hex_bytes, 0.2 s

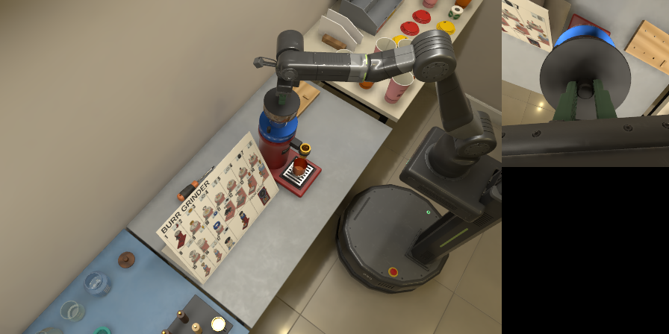R 137 1036 818, 1 100 0, 12 0 99, 21. Base. Camera 1450, 3 88 47, 100 -3 0

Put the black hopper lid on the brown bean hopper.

8067FC812800800800FFF800800800
